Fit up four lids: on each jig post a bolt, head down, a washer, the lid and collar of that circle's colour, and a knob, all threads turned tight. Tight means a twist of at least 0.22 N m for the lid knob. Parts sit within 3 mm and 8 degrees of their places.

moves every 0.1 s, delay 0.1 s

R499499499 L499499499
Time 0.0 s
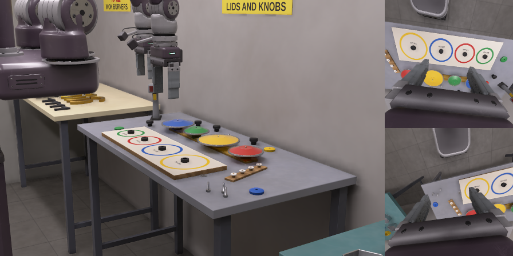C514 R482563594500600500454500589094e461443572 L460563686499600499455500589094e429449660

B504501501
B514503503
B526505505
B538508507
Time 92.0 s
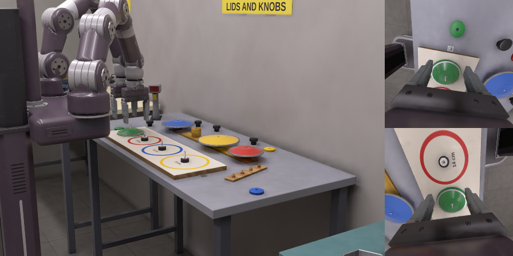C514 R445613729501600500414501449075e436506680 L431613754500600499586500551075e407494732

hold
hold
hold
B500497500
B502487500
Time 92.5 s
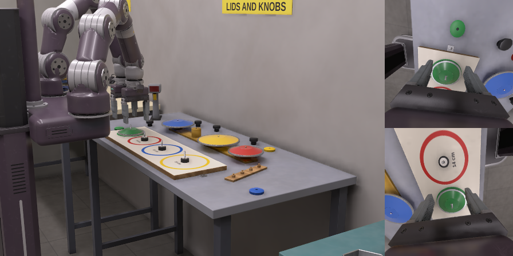C514 R445613729501600500414501449075e436506680 L431613754500600499586500551075e407494732

B503473500
B505460500
B506450500
B507444501
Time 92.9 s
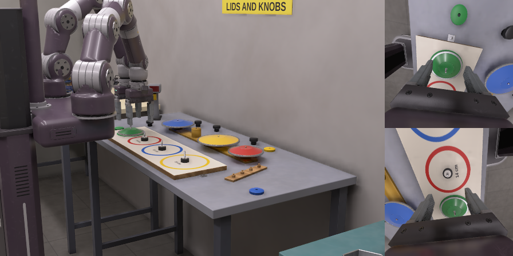C514 R452613721501600500414501449075e442506672 L438613745500600499586500551075e414494723

B507442501
B507443500
B506448500
B505456500
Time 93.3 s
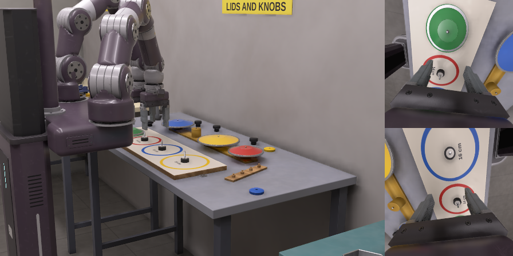C514 R468613701501600500414501449075e458506652 L454613725500600499586500551075e429494704

B504468500
B502481500
L498500502500500500500
hold
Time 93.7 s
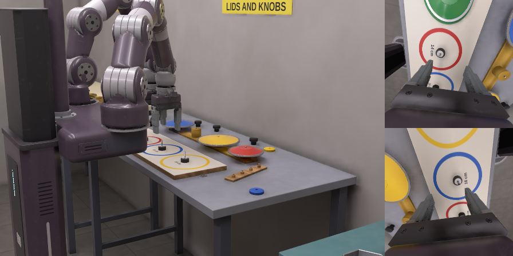C514 R478613688500600501414501449075e467506640 L463613713500600499586501551075e439494692

hold
hold
hold
hold
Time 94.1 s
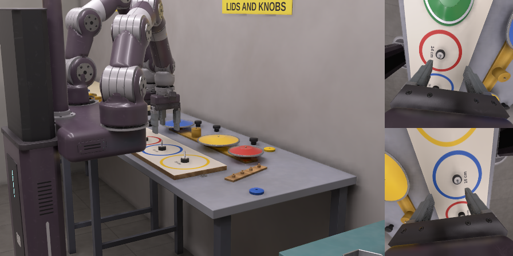C514 R477613689501600500414501449075e467506640 L462613714500600499586501551075e439494692

hold
hold
R509499494 L509499494
R520499487 L520499488
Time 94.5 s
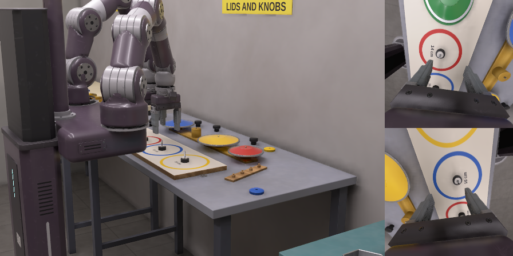C514 R477613689501600500414501449075e467506640 L462613714500600499586501551075e439494692

R532499481 L532498482
R541499477 L539498478
R545499474 L544499476
R546499473 L546499476
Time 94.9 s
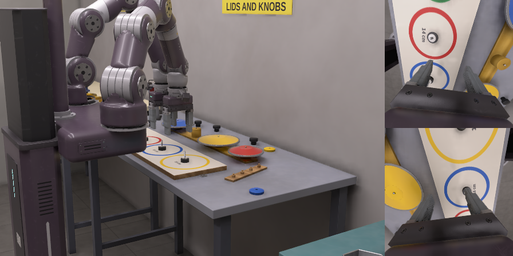C514 R490613682500600500414500448075e475504637 L475613707499600500586501551075e446495688

R546498474 L545499476
R546498473 L545498475
R546499473 L545499475
R546499473 L545499476
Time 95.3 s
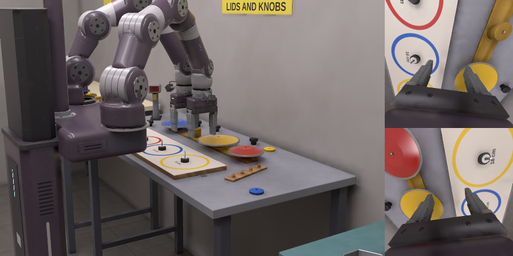C514 R511613671500600501414500449075e486504630 L495613697499600500586501551075e456500682

R546499474 L545499476
R546499474 L545499476
R546499474 L545499476499500499500
R546500474 L545500476
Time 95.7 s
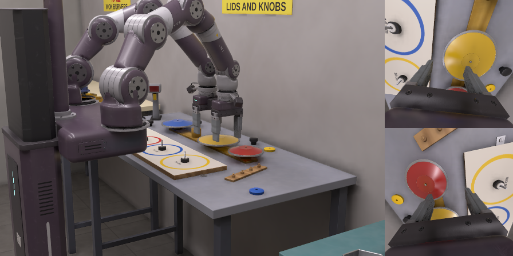C514 R531613660500600501414500449075e497506624 L516613687499600500586501551075e466508676

R542504476 L540503478
R536507480 L535506481
R523508487 L523507488
R511507494 L510507495
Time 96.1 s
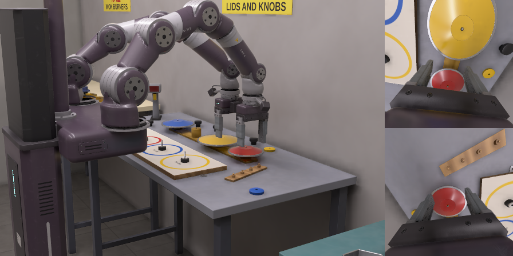C514 R550615650500600501414500448075e507511619 L534614677499600500586501551075e476519671

R503504498 L503504499
R500501500 L500502500
R499500501
hold
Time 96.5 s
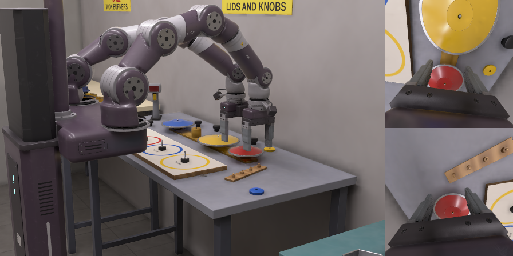C514 R553617648500600500414500449075e510513618 L537617676499600499586501551075e478523670

hold
hold
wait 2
R498499501 L498499501
hold
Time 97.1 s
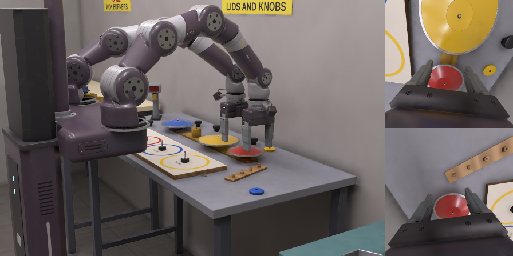C514 R553617648500600500414501449075e509513619 L537617676500600499586501551075e478523670

L498499501
hold
hold
R499506500 L499507500
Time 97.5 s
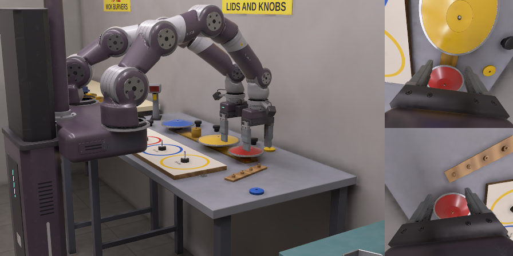C514 R553617648500600500414501449075e509513619 L537617676500600499586501551075e478523671

R500513499 L499514499500501500500
R500514499 L500515499
R499511500 L500511500
R498507500 L499506500
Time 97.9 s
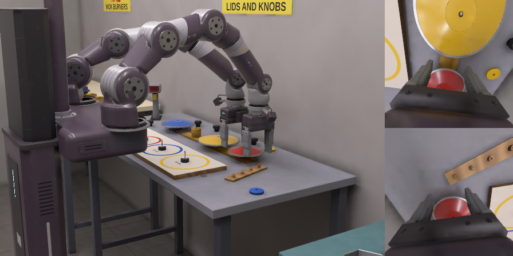C514 R553622648500600500414500449075e511516620 L537622676499600499587501550075e479526671

L498503500
R498500502 L499500498
R497499504 L501499496
R497499504 L502499496
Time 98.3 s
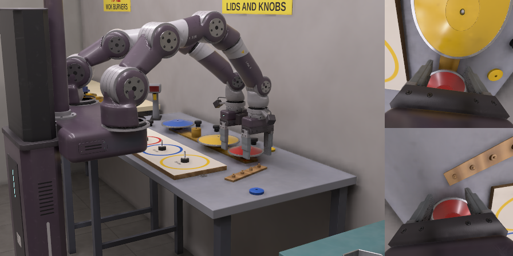C514 R553624649500600500414500449075e511517620 L537624676499600499587501550075e480527670

R497499503 L501499497
R497499504500500500500 L501498496
R497497504 L501497496
R497491504 L501491496
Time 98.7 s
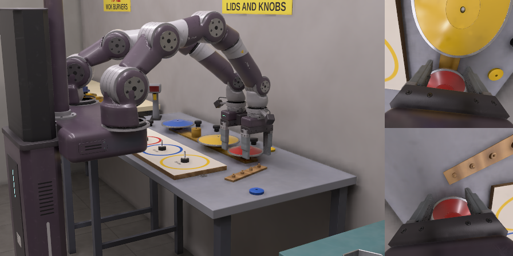C514 R553624649501600499414500449075e511518621 L537624675499600500586501550075e480528670

R495483504 L500483497
R487476509 L492476501
R477475515 L481475508
R464481523 L468481516
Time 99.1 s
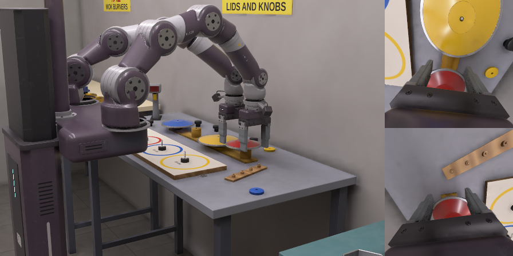C514 R550617651501600499414500449075e508513620 L534617677499600501586501550075e478523670

R453489530 L458489522
R449494532 L453494525
R449497532 L453497525
R449499532 L453498524
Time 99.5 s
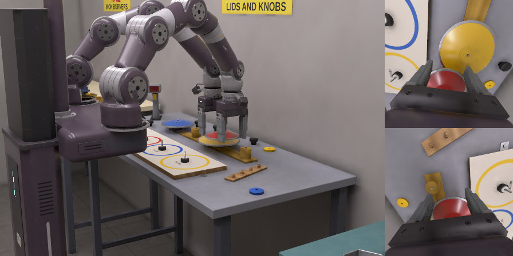C514 R531613661501600498414500449076e497507625 L515613688500600500587500550076e467509676

R448499532 L453498524
R448498533 L453498525
R449498532 L453499524
R449498532 L453499524
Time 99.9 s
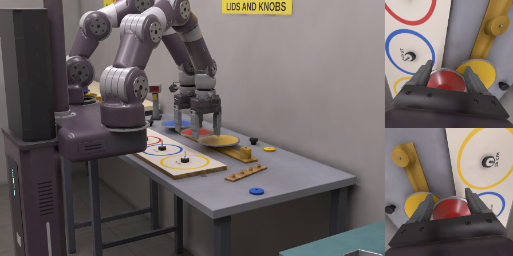C514 R509613673501600498414500449076e486505632 L494613700500600500587500550076e456501682

R448498533 L453499525
R448498533 L452499525
R448498533 L452499525
R449498532 L452499524
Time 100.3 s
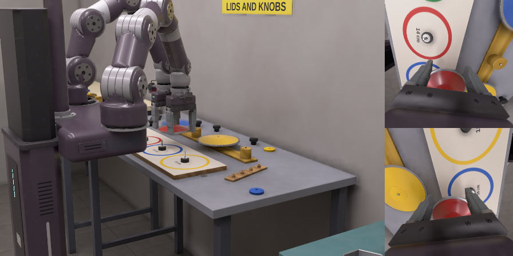C514 R488613686502600497414500449076e474506639 L473613712500600500587500550076e445496690

R449500532 L453501524
R451505530 L455506522
R456510527 L460510519
R470512520 L474512512
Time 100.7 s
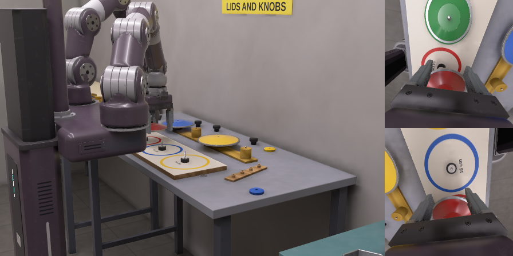C514 R468615697502600497414500449076e463511645 L453615723500600500587500550076e434495697

R484511511 L488511503
R493507506 L496507498
R496503504 L499503496
hold
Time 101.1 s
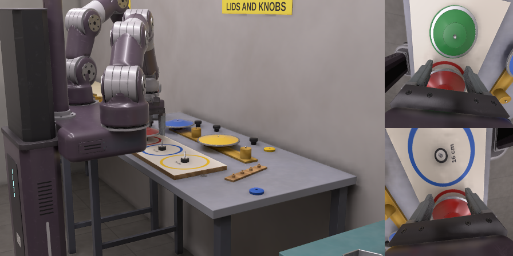C514 R462620700501600498414500449076e459516649 L447619726500600500587500550076e432498702

hold
L501500496
hold
hold
R498498503 L501501495
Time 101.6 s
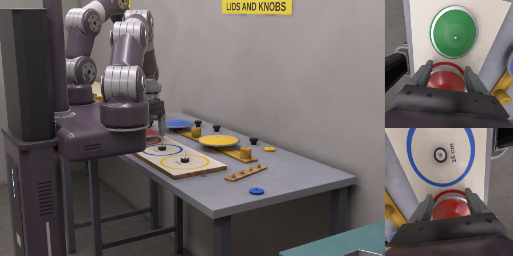C514 R462621700501600498414500449076e459517649 L447620726500600500587500550076e432498703

R498500502 L501503494
R498502503 L501505495
R498503504 L501505495
L501503496
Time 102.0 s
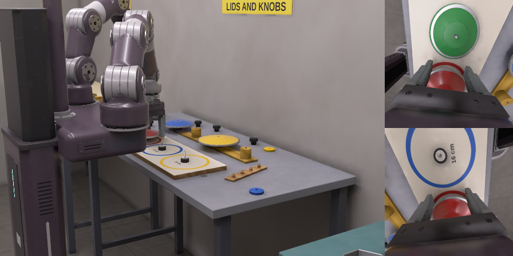C514 R462622700501600498414500449076e459517650 L447621726500600500587500550076e433499704

hold
R497497503
hold
hold
R497501504 L501504496
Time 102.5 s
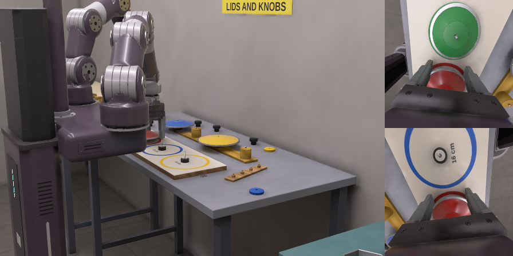C514 R462623700501600498414500449076e459518650 L447622726500600500587500550076e433500704

R497505504 L501508496
R498506504 L501508496
R498505504 L501506496
L501503495
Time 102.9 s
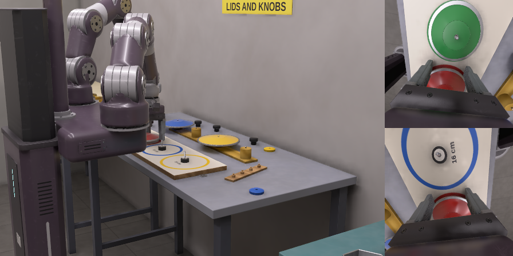C514 R462625700501600498414500449076e459520651 L447625726500600500587500550076e434502706

R497499503 L501501495
R498498502 L500500497
R499498500 L499499499
R500498499 L498499500
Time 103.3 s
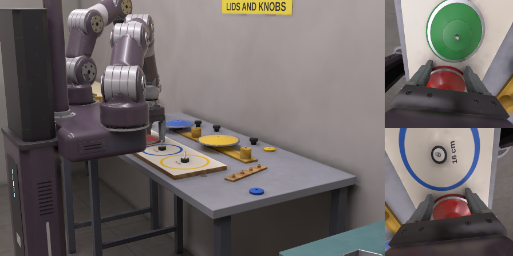C514 R462627700501600498414500449076e459520651 L447626726500600500587500550076e435503706

R501498497 L498498501
R501494497 L499494501
R500488498 L499488500
R500482498 L499482498
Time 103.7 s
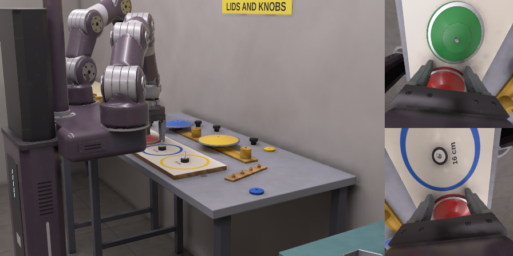C514 R463625700501600500414500449075e460519650 L447626727500600499587501550075e434503707

R500478499500500500505 L500478498500500500505
R500476499 L500476499
R499476498 L500477499
R499485499 L500485500
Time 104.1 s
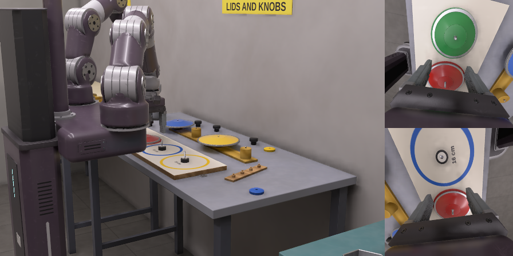C514 R463617699501600500414501449080e460513647 L447617727500600499587501550080e431496702

R500495499
hold
hold
hold
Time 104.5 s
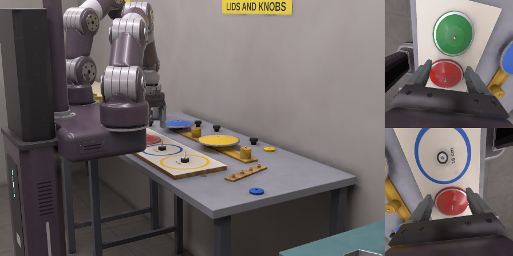C514 R463613699501600500414500449080e459511646 L447613727500600499587501550080e429494700

hold
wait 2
L501499498
R500499498
L500499498
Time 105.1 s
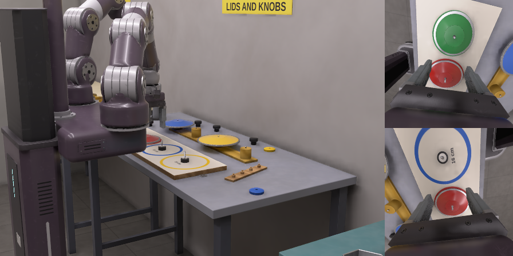C514 R463613699501600500414500449080e459511646 L447613727500600499587501550080e429494700

hold
R500499499
hold
B500506500
B500517500
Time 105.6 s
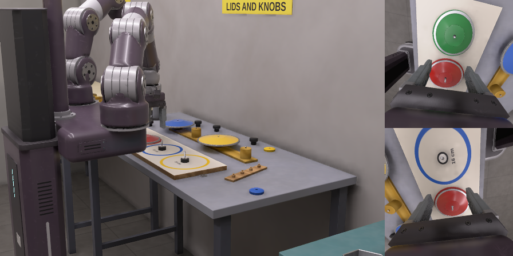C514 R463613699501600500414500449080e459511646 L447613727500600499587501550080e429494700

B499528500
B499538501
B499547501
B499554501
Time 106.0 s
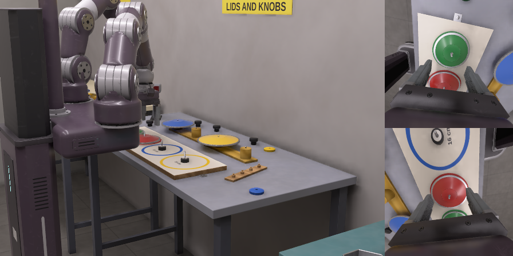C514 R455613711501600500414500449080e453511655 L439613738500600499586501550080e423494709

B498559501
B498562501
B498563501
B499560501
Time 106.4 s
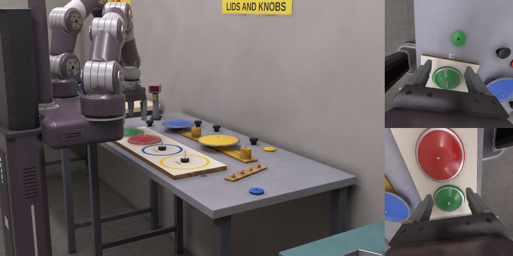C514 R440613733501600500414500448080e439511677 L424613760500600499586501550080e409494730

B499556501
B499549501
B499542500
B499532500
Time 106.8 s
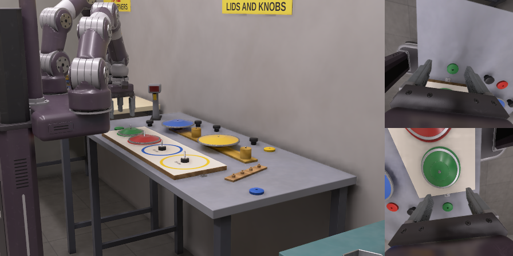C514 R427613753501600499415500448080e426511698 L411613781500600498586501551080e395494751

B499521500
B500509501
hold
hold
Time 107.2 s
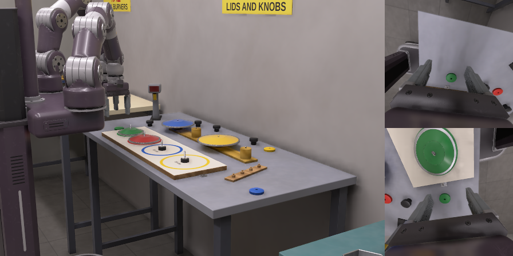C514 R423613760501600499415500448080e420511706 L407613787500600498586501551080e390494759

hold
hold
hold
hold
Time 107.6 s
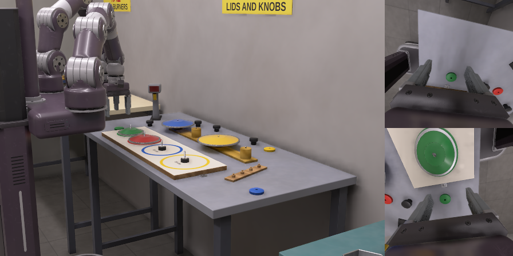C514 R423613759501600500415500448080e420511706 L407613787500600498586501551080e390494760

hold
R510499497 L510498498
R521498496 L521498497
R534498494 L533498496
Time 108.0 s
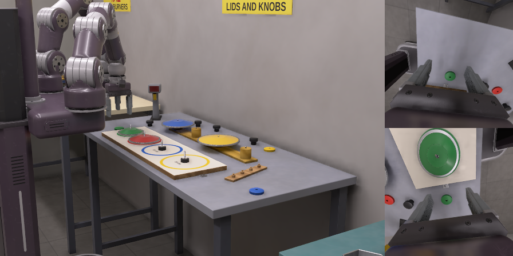C514 R426613759501600500415500448080e421511706 L410613786500600499586501551080e391494759

R544499492 L542498495
R549499492 L548498495
R550499492 L549498495
R551499491 L549499494
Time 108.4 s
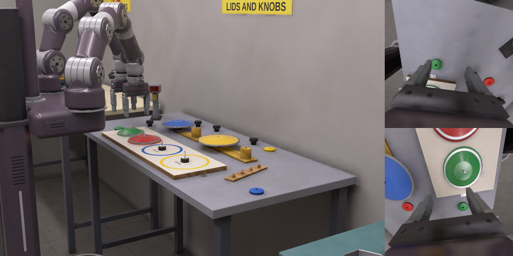C514 R446613757500600500415500448080e431511704 L429613785499600499586502551080e400497758

R550499491 L549499494
R551499491500501499500 L549499494
R551499492 L549499494
R550500492 L549499495
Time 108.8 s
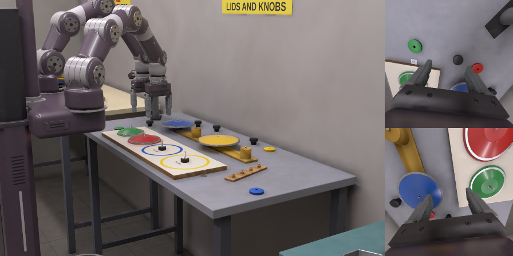C514 R468613753500600500414500449080e443513703 L450613783499600499586502551080e412503756

R549501491 L549500495500501499500
R544504492 L544503495
R537507493 L536506496
R523508496 L523507497
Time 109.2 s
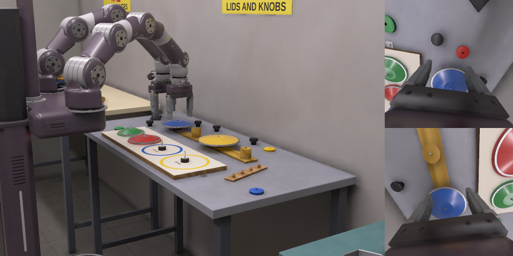C514 R489614750500600500414500449080e455519701 L470614781498600499587502550080e423512755

R510507498 L510507498
R503504499 L503504499
R500502499 L500501500
hold
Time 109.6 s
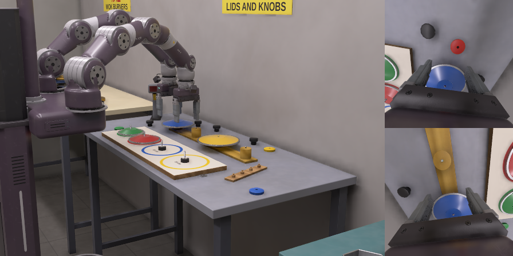C514 R494617750501600500414500449080e459523701 L475617781499600499587501550080e427517755

hold
hold
R499506500 L499506500
R499513500 L499513501
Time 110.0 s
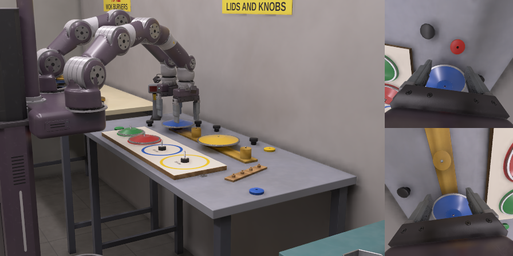C514 R494618750501600500414501449080e459524701 L475617781499600499587501550080e427517755

R500515500 L500515501
R500511499 L500512499
R499506499 L499506498
R499502500 L499501499
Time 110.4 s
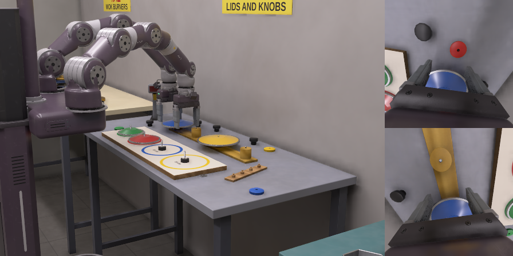C514 R494624750501600500414500449080e460528702 L475623782499600499587501550080e428521757

R498500501 L500500498
R497499502 L502499496
R497499503 L502499495
R498499503 L501499495
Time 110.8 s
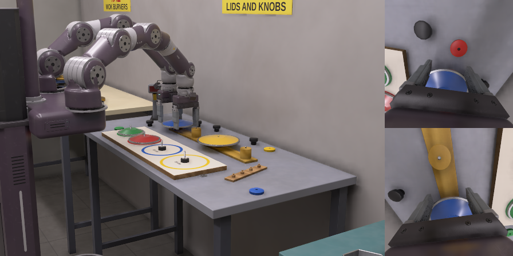C514 R493624751501600500414500449080e459528703 L476624781499600499587501550080e429521756

R498499503
R497497503 L501497496
R497491503 L501491496
R497483502 L501484494499500499500
